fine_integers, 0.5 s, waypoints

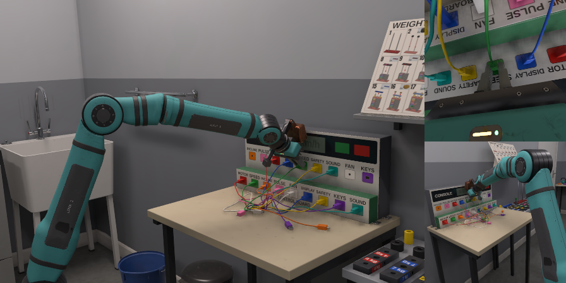R 984 -43 145, 71 21 -67, -28 96 0, 15. Camera 66 -1405 531, 38 91 -18, 92 -39 -4
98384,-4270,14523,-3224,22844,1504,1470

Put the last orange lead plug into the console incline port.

98275,-4322,14492,-3249,22861,1444,2670
